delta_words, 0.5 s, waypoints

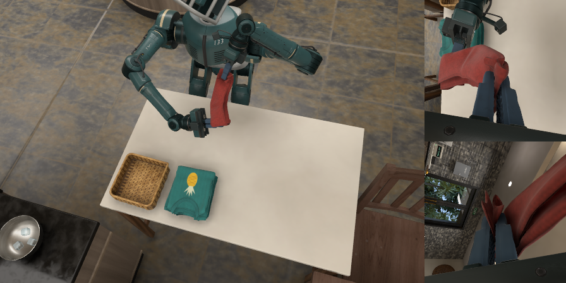R -57 1094 648, 90 -35 -27, -10 -76 65, 4. L -32 997 802, -38 86 -35, 36 48 80, 5. Base. Camera 1407, -7 88 46, 100 8 0

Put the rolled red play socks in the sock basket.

R left 9 up 7 near 9 tipaway 18 ccw 6 tipright 1 close 2 L left 2 down 55 near 6 tipaway 4 ccw 3 tipright 2 close 2 B500500500
